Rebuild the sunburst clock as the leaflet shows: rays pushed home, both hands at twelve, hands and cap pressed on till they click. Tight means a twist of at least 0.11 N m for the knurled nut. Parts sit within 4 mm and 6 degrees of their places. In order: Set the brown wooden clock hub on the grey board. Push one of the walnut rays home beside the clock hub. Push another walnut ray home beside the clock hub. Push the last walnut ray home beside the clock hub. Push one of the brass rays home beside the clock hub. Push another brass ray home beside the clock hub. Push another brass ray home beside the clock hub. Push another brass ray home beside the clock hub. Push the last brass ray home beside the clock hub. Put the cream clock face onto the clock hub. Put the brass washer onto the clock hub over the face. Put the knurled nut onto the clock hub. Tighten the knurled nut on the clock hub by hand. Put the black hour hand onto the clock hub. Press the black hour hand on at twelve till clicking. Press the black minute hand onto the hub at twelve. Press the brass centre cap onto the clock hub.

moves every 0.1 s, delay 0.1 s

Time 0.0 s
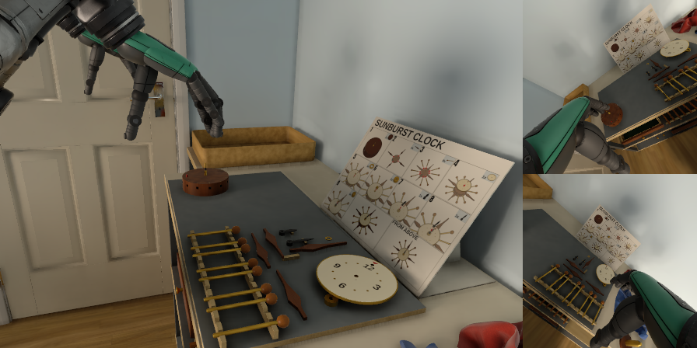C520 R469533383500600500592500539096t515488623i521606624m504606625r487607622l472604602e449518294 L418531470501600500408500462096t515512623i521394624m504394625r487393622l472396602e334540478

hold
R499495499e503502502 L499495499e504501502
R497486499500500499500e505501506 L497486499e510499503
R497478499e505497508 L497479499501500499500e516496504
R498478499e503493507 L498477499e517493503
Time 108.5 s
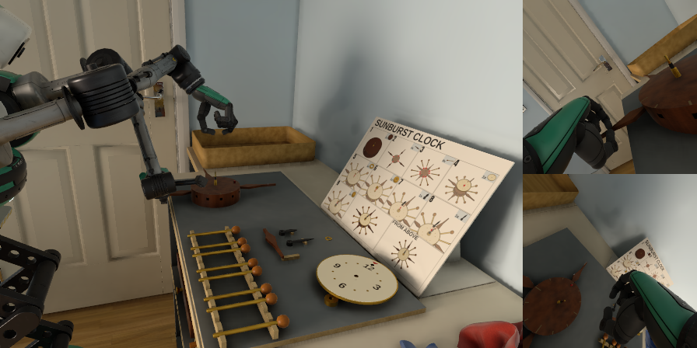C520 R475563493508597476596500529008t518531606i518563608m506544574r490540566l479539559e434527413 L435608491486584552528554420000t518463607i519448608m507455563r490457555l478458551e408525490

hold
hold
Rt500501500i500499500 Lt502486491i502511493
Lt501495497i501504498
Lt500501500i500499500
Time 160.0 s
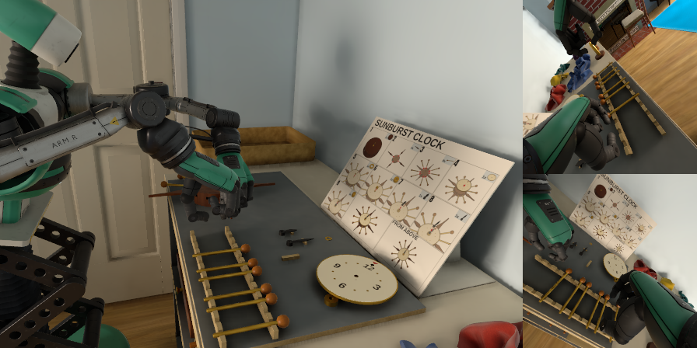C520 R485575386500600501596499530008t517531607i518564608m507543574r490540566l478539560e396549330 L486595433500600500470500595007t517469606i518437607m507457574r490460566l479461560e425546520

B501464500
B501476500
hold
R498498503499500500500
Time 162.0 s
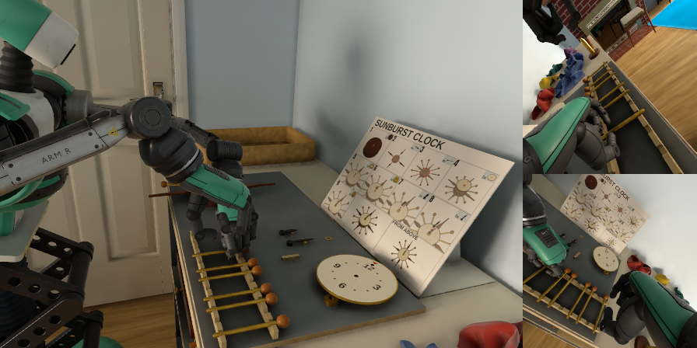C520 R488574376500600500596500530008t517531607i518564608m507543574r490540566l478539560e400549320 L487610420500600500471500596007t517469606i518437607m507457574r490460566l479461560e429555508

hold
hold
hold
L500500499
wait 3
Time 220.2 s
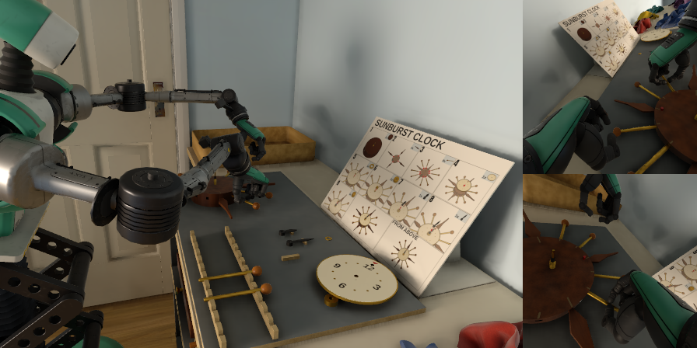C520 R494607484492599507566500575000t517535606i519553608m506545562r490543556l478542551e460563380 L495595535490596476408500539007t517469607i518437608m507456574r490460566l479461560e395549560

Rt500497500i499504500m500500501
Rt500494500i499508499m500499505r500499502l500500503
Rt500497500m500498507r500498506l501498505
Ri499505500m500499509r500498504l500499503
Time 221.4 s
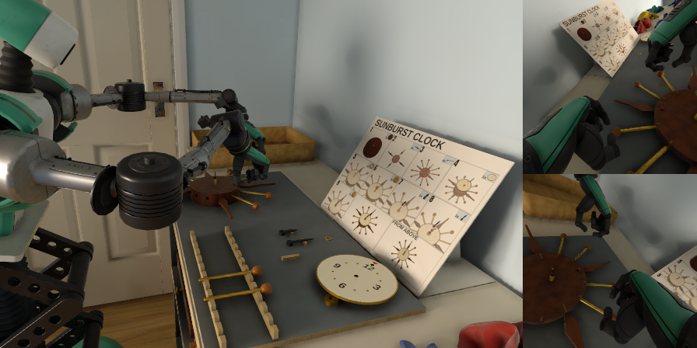C520 R494592483492599506565501576007t518531607i518563608m506543574r490540566l478539560e461556380 L495595535490596476408500539007t517469607i518437608m507456574r490460566l479461560e395549560

R506482448500484499500e489497457
R506495438500481499500e484502452
R506500435499480499500
R506500435499480499500
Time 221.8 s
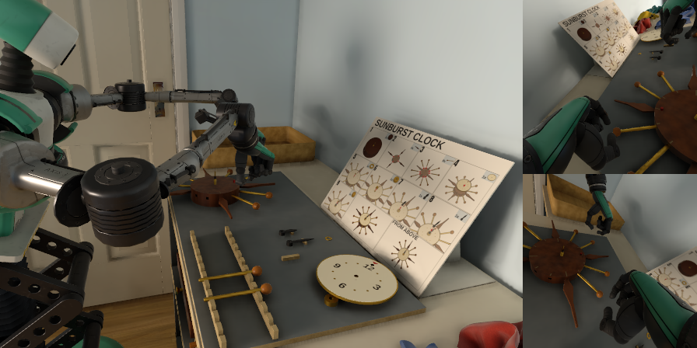C520 R496585462493600504547499588007t518531607i518563608m506543574r490540566l478539560e457554364 L495595535490596476408500539007t517469607i518437608m507456574r490460566l479461560e395549560

R506500435499480499500
R506500435499480499500
R506501435499480499500
R506501435499480499500e480496475
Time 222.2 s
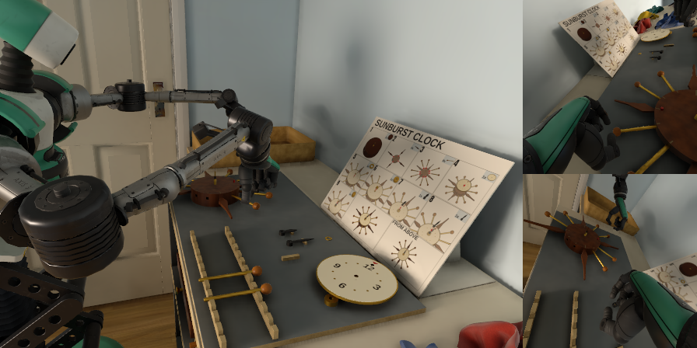C520 R498585435496600501521500598007t518531607i518563608m506543574r490540566l478539560e448555348 L495595535490596476408500539007t517469607i518437608m507456574r490460566l479461560e395549560

R506500434500480499500
R506500434500480499500
R506501434500479499500
R506504438499480499500
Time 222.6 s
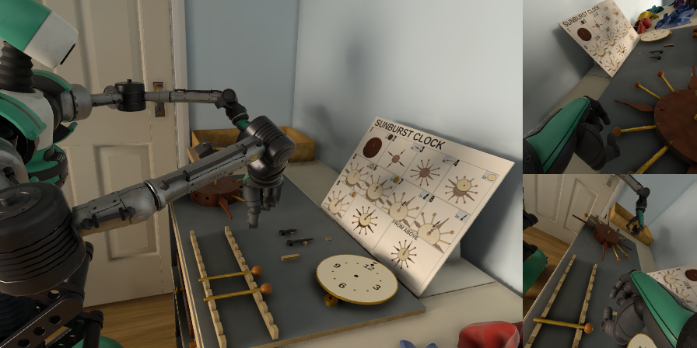C520 R500585409498600501493499600007t518531607i518563608m506543574r490540566l478539560e439554339 L495595535490596476408500539007t517469607i518437608m507456574r490460566l479461560e395549560

R505512443499482499500
R503523457499486499500
R501535475
R500538490
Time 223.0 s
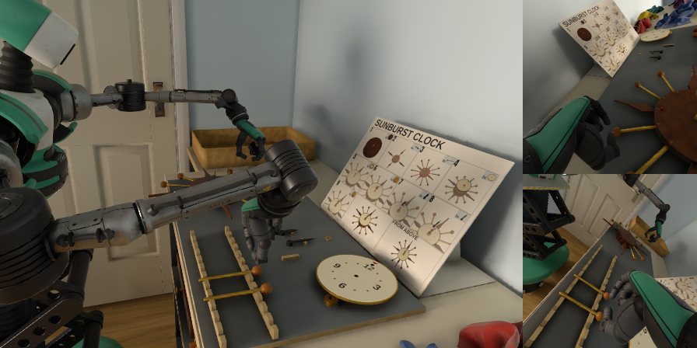C520 R501591389501600500471500596007t518531607i518563608m506543574r490540566l478539560e436554336 L495595535490596476408500539007t517469607i518437608m507456574r490460566l479461560e395549560

R500531497
R500518499
R500507500500500500500e500498500
hold
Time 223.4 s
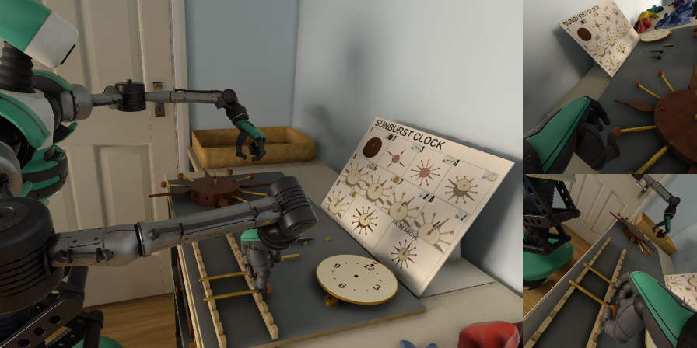C520 R501602388500600500470500595007t518531607i518563608m506543574r490540566l478539560e435556336 L495595535490596476408500539007t517469607i518437608m507456574r490460566l479461560e395549560

hold
hold
hold
hold
R494502501
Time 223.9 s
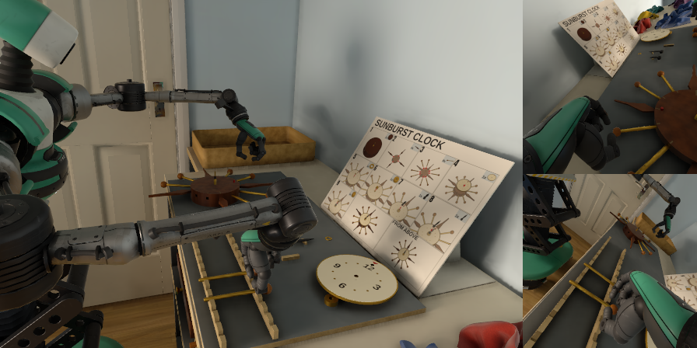C520 R501602388500600500470500595007t518531607i518563608m506543574r490540566l478539560e435556336 L495595535490596476408500539007t517469607i518437608m507456574r490460566l479461560e395549560

R489504502
R490507501
R494509500
R497511500
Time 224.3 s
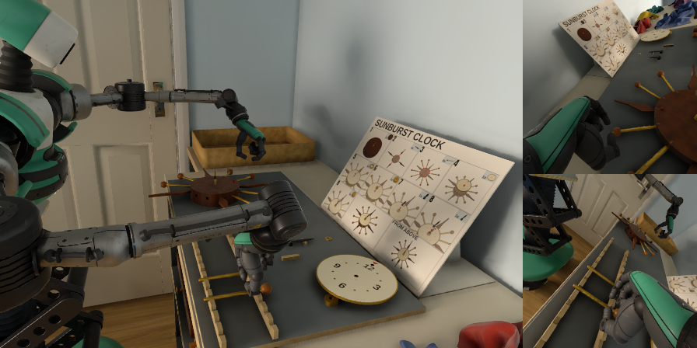C520 R498604388500600500470500595007t518531607i518563608m506543574r490540566l478539560e433556334 L495595535490596476408500539007t517469607i518437608m507456574r490460566l479461560e395549560

R499511500
R499510500
R500508500
R500504500
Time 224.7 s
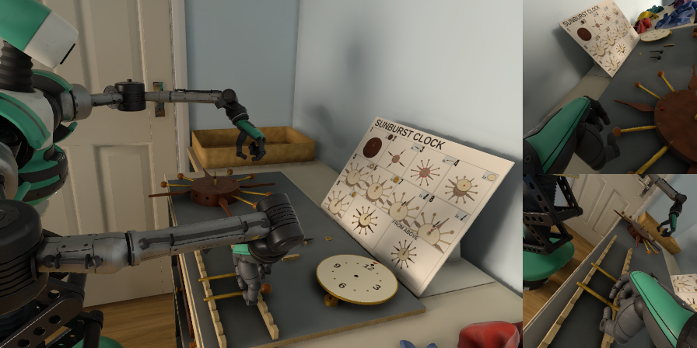C520 R498609388500600500470500595007t518531607i518563608m506543574r490540566l478539560e433557334 L495595535490596476408500539007t517469607i518437608m507456574r490460566l479461560e395549560

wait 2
Rt500503500i501497500
Rt500505500i501495500
R500500500i501495500
Ri500495500
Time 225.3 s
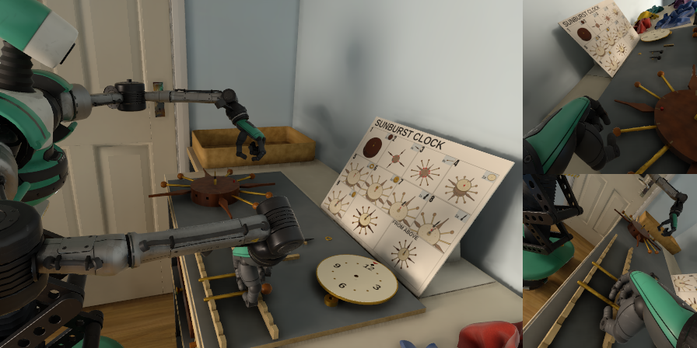C520 R498610388500600500470500595004t518533607i518561608m506543574r490540566l478539560e433557334 L495595535490596476408500539007t517469607i518437608m507456574r490460566l479461560e395549560

Ri500495500
Rt500501500i501495500
Rt500502500i500499500
Rt500503499i500500499
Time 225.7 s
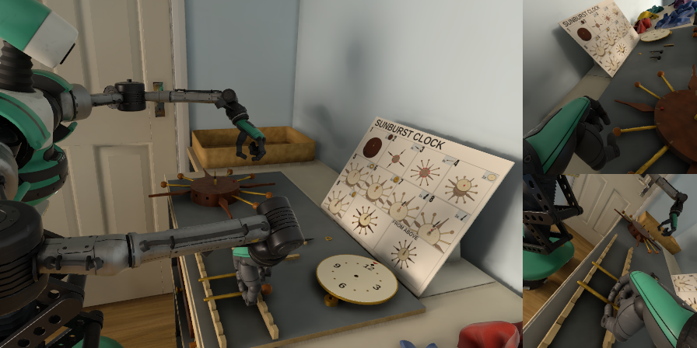C520 R498610388500600500470500595000t518536607i519556609m506543574r490540566l478539560e433557334 L495595535490596476408500539007t517469607i518437608m507456574r490460566l479461560e395549560

Rt500500499
Rt500500498i501496498m500500499
Rt500502498i501493497m500500497r500500497l501500497
Rt500503498
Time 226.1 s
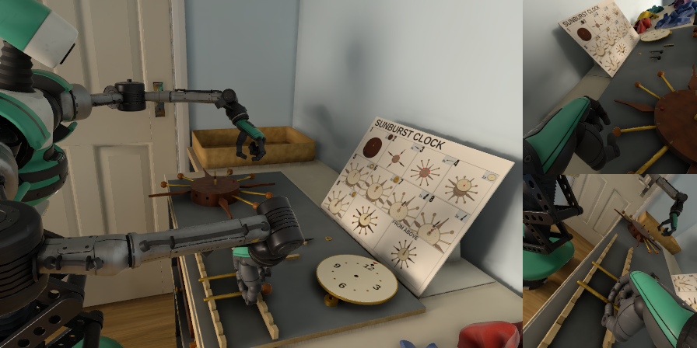C520 R498610388500600500470500595000t518537606i519556608m506543574r490540566l478539560e433557334 L495595535490596476408500539007t517469607i518437608m507456574r490460566l479461560e395549560

R500499500m500500497r500500497
R500495499m500500497r500500497l501500498
R500491499m500500497l501500498
R500486500m500500497r500500497l500500498
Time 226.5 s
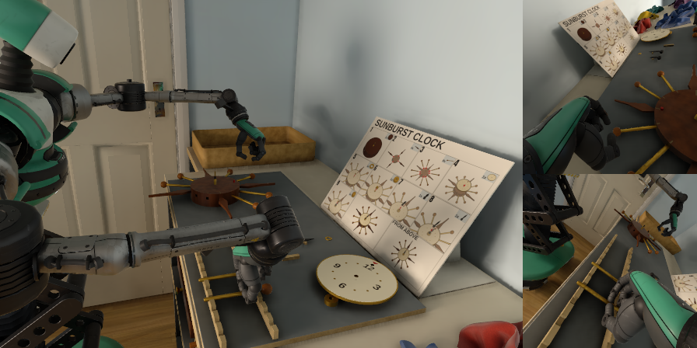C520 R498609388500600500470500595000t518537605i519554608m507544571r490540562l479539557e433557334 L495595535490596476408500539007t517469607i518437608m507456574r490460566l479461560e395549560

R500483501i501496498m500500497r500500497l500500498
R500481500
R499483500m500500497r500501497l500501498
R499489500
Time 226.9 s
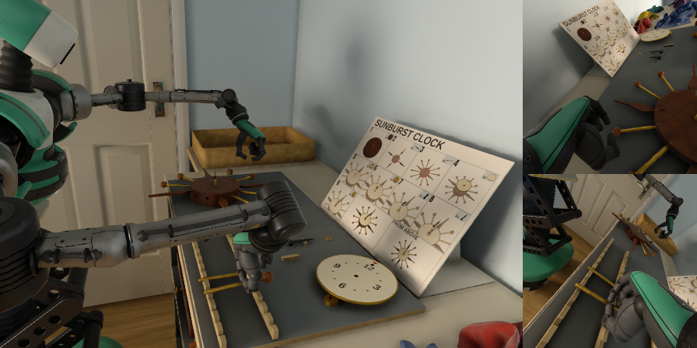C520 R498602388500600500470500595000t518537606i519553608m507544567r490540559l479539554e433555334 L495595535490596476408500539007t517469607i518437608m507456574r490460566l479461560e395549560

Rt501504498m500500497l500501498
hold
Rm500501498r499501499l500501499
hold
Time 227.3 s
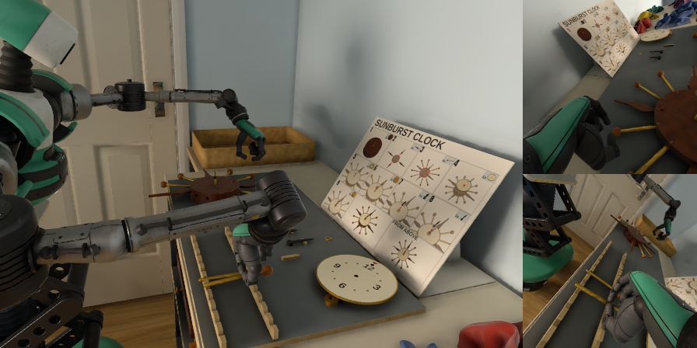C520 R498600388500600500470500595000t518537605i519553608m507544564r490541557l479541552e433555334 L495595535490596476408500539007t517469607i518437608m507456574r490460566l479461560e395549560

hold
R497500507500505500500r500502499l500501499 L500491500
R493500515500512501500 L499483498501499500500
R488499525500520501500 L498476491505497503500
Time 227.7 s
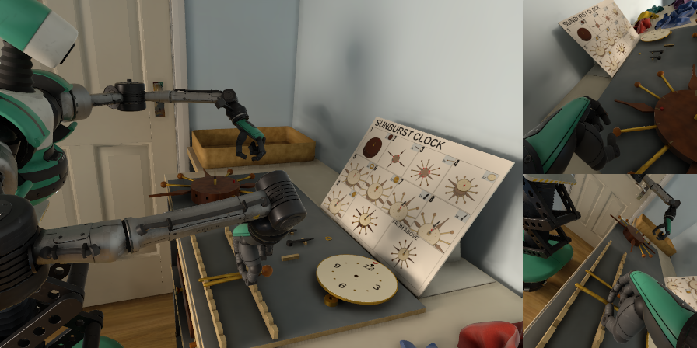C520 R497600389500600500472500596000t518537605i519553608m507545563r490542556l478542551e432555334 L495594535490596476408500539007t517469607i518437608m507456574r490460566l479461560e395549560

R484499533500527500500 L497477482511494506500
R481499538500531500500 L496483472517490510500
R480500540501533501500 L495492466521487513500e518469484
R480500541501534501500 L495497463522486516500e528468474
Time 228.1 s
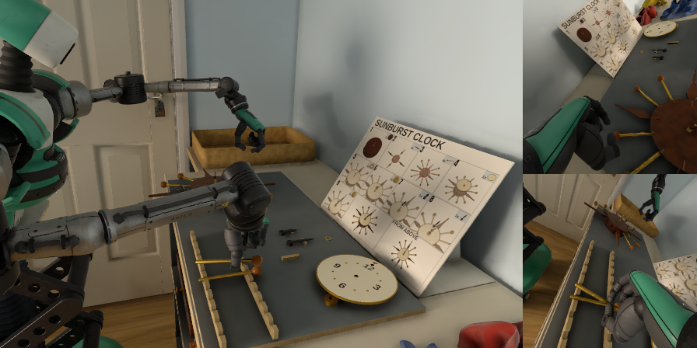C520 R492600402499600499506501600000t518537605i519553608m507545563r490543556l478542551e426553330 L494586529484598488405488530007t517469607i518437608m507456574r490460566l479461560e397541559

R480500542501534501500 L496498463522486517500
R480499542501533500500 L496498465520486517500
R480499542501533500500 L496499469517488516500
R480499542501534500500e521507514 L497500477512491513500
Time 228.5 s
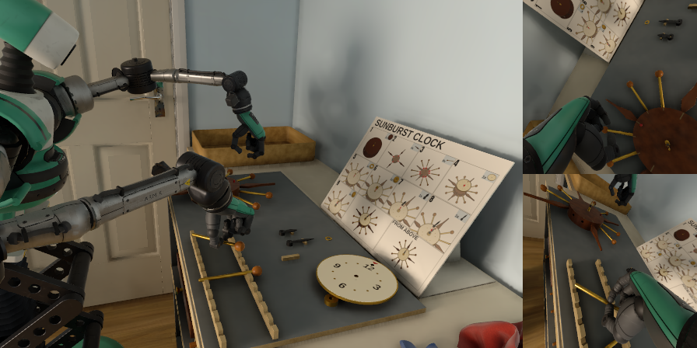C520 R484601418497600501551501586000t518537605i519553608m507545563r490543556l478542551e425552329 L491585515462592512408462504007t517469607i518437608m507456574r490460566l479461560e409530546

R480499542501534500500 L498500484508494509500
R480498542501534500500 L498500493
R480499542501534500500 L499500498502499502500
R480499542501534500500
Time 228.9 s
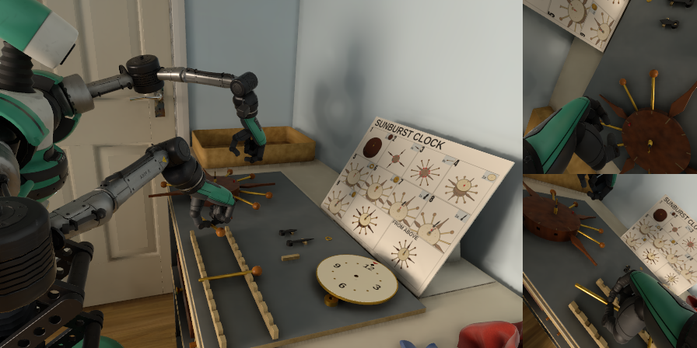C520 R476601435497600504584501554000t518537605i519553608m507545563r490543556l478542551e436557337 L489585508449584519414450489007t517469607i518437608m507456574r490460566l479461560e416528535

R480499542501534500500 L500500500
R480500542501534500500e538519577
R480501541500533500500e530510580
R483506534500528500500e520501568
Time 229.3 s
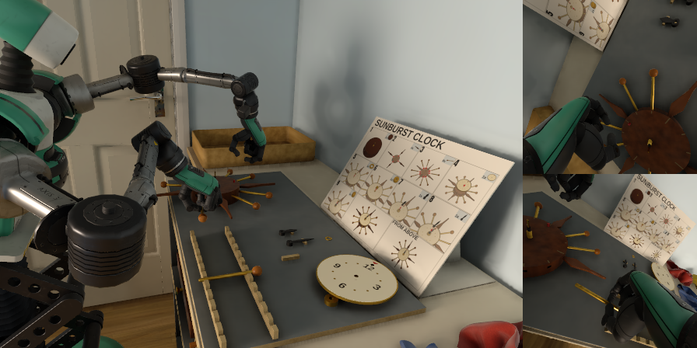C520 R469600453499600508600500510000t518537605i519553608m507545563r490543556l478542551e454566362 L489585508448583520414450489007t517469607i518437608m507456574r490460566l479461560e417529535

R487512525500521500500e511497550
R492517513500512500500e506495526
R497516505e503493510
R499511500e501494501
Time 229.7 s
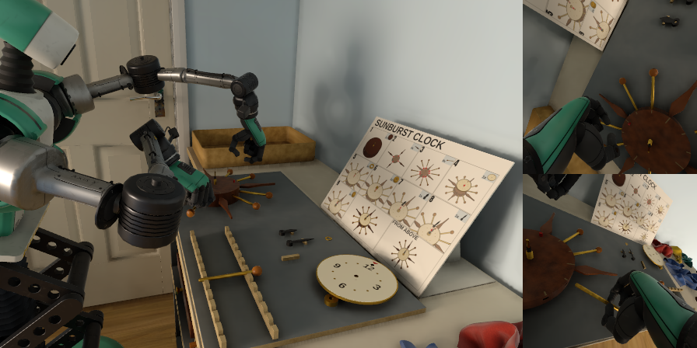C520 R463605464502600508598500479000t518537605i519553608m507545563r490543556l478542551e460566383 L489585508448583520414450489007t517469607i518437608m507456574r490460566l479461560e417529535

hold
R500500500
hold
hold
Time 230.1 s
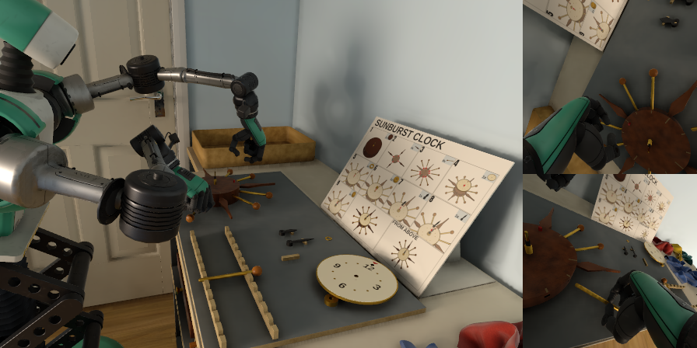C520 R463607464502600508598500478000t518537605i519553608m507545563r490543556l478542551e460564384 L489585508449583520414450489007t517469607i518437608m507456574r490460566l479461560e417529535

hold
R500500502
R501500505499500500500e502493506
R501500506e503490507
R501499505e502490506
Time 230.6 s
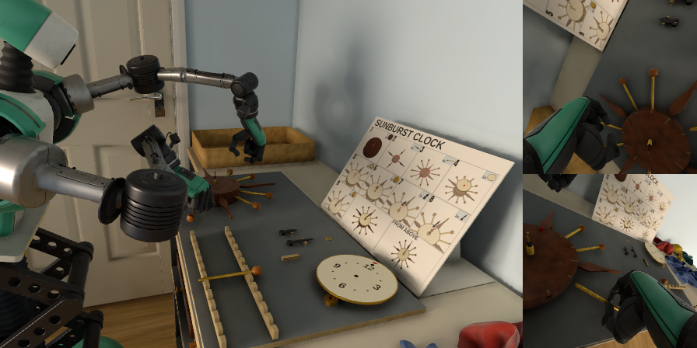C520 R464608465501600507598500478000t518537605i519553608m507545563r490543556l478542551e461562385 L489585508449583520414450489007t517469607i518437608m507456574r490460566l479461560e417528535

R500500503e501495503
hold
hold
hold
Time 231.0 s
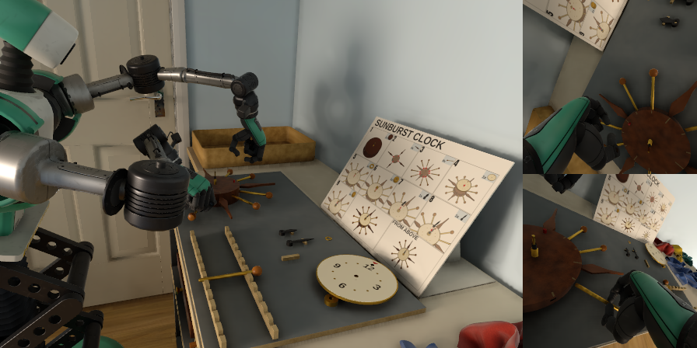C520 R464608466501600507598500478000t518537605i519553608m507545563r490543556l478542551e461561386 L489585508449583520414450489007t517469607i518437608m507456574r490460566l479461560e417528535

hold
R500500502501500500500e501497501
R500500504e501494502
R501500507e502492506
R502499509e502491509
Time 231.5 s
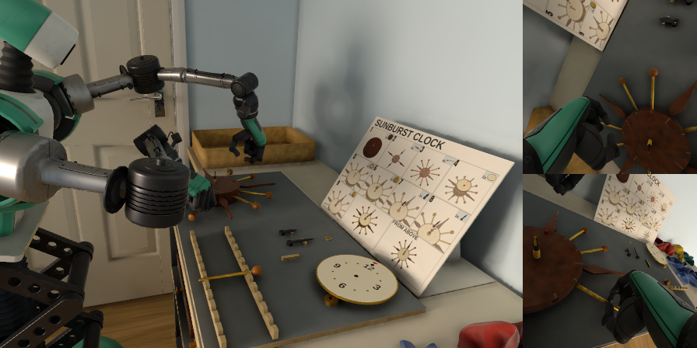C520 R464608468501600508598500478000t518537605i519553608m507545563r490543556l478542551e462559387 L489585508449583520414450489007t517469607i518437608m507456574r490460566l479461560e417528535

R502500511e501495511
R502499512e500498511
R501500510e500500510
R500500508
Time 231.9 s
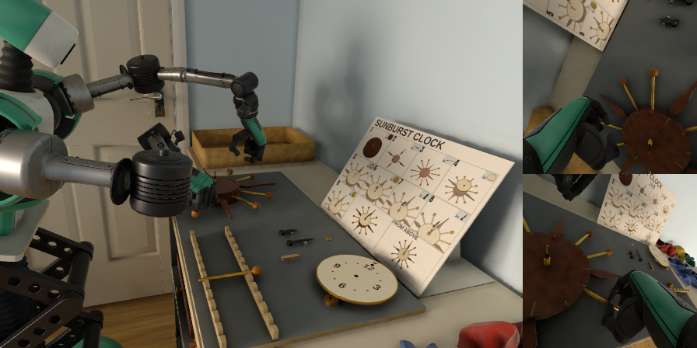C520 R465608472501600508598501478000t518537605i519553608m507545563r490543556l478542551e462558392 L489585508449583520414450489007t517469607i518437608m507456574r490460566l479461560e417529535

hold
hold
R500499501501500499500
hold
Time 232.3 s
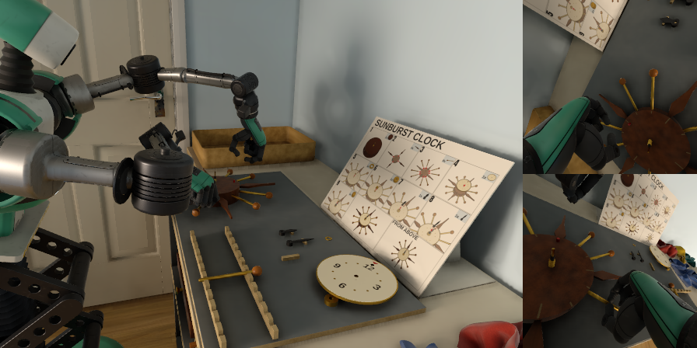C520 R465608473501600508598500478000t518537605i519553608m507545563r490543556l478542551e462558393 L489585508449583520414450489007t517469607i518437608m507456574r490460566l479461560e417529535

hold
hold
R500500500t500502499i500498499
Rt500499500i500499500
Ri500501500
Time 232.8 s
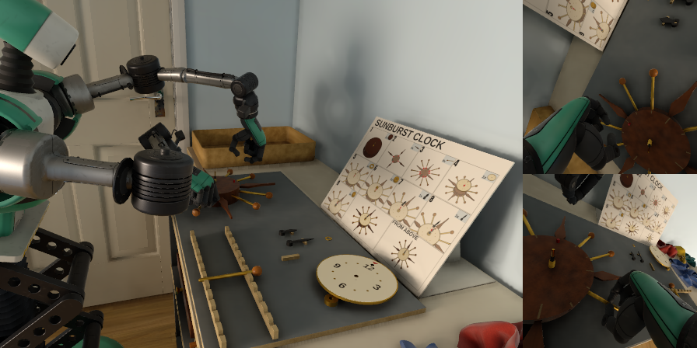C520 R465608473502600509598500478000t518537606i519554608m507545563r490543556l478542551e462558393 L489585508449583520414450489007t517469607i518437608m507456574r490460566l479461560e417529535

Rt500498500i500502500
Rt500498500i500503500
Rt500496501i499506500m500500502r500499501l500499501
Rt500495501i499508500m500499506r500499502l501497503
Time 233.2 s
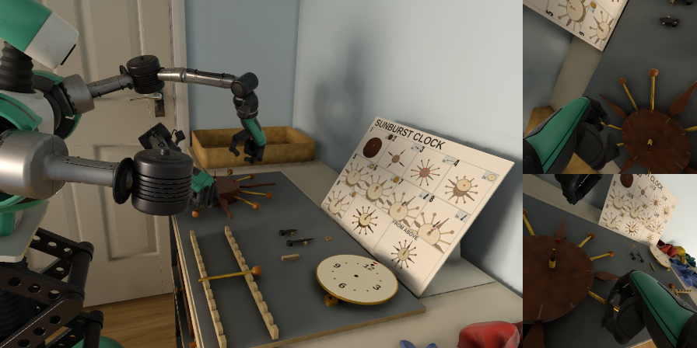C520 R465608473502600509598500478001t517534606i519556608m507545563r490543556l478542551e462558393 L489585508449583520414450489007t517469607i518437608m507456574r490460566l479461560e417529535

Rt500497501r500498506l501497505
Rm500500506r500499504l501498506
Rm500500506r500498506
R500495500r500499505l500500503e500493501
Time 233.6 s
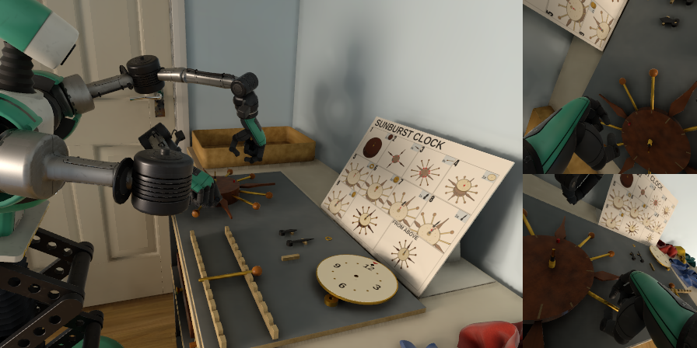C520 R465608473502600509598500478007t517531607i518563608m507544571r490541561l479539557e462558393 L489585508449583520414450489007t517469607i518437608m507456574r490460566l479461560e417529535

R500486500e501483501
R500475500l500500502e502472501
R499466500m500500501r500500501e501471501
R502460497500498501500e500475495
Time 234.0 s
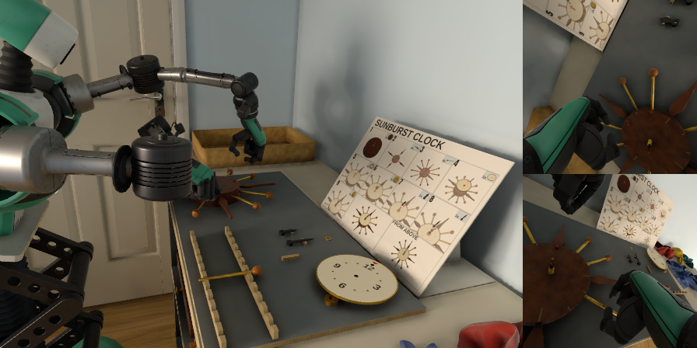C520 R465601473502600509598500478007t517531607i518563608m507544573r490540565l478539559e463552393 L489585508448583520414450489007t517469607i518437608m507456574r490460566l479461560e417528535

R505458491499494501500
R509467481499486500500
R513480472499476500500
R516492466499470500500
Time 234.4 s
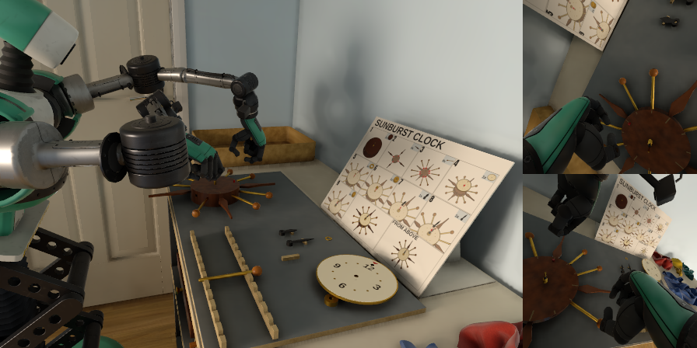C520 R468587468501600508600500492007t517531607i518563608m507543574r490540566l478539559e462543386 L489585508449583519414450489007t517469607i518437608m507456574r490460566l479461560e417529535

R517498462499468500500
R518500461499467500500
R518500461499467500500e467505436
R518500461499467500500e464503445
